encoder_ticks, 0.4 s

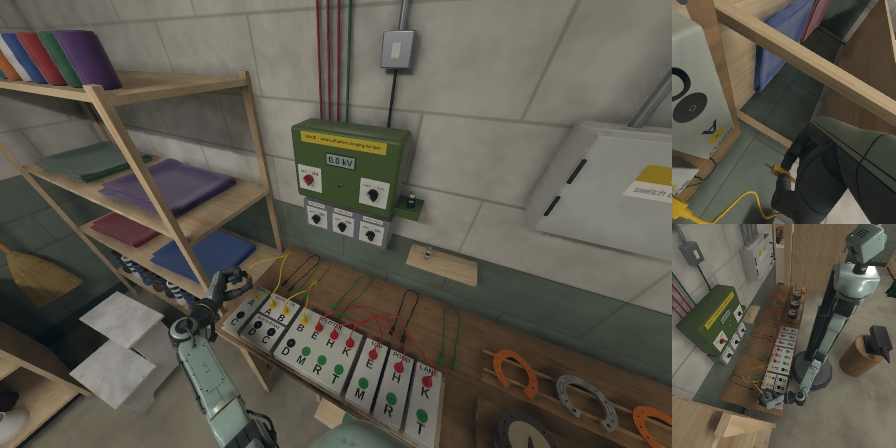R joints 16 21 80 -77 -62 -11, 603 -403 170, -40 -91 -14, 92 -40 1, 0, tips 22 42 129, 25 67 132, 9 53 81, -13 50 72. Torso joints 646. Base. Head -62 38. Camera 71 -76 839, 37 -70 -62, -88 -47 0
2235,2282,2962,1172,1344,1927,0,22,42,129,25,67,132,9,53,81,-13,50,72,646,0,0,2048,1342,2481

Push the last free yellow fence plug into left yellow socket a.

2237,2280,2965,1175,1347,1925,0,25,61,118,29,48,119,9,53,79,-13,51,71,646,0,0,2048,1342,2481
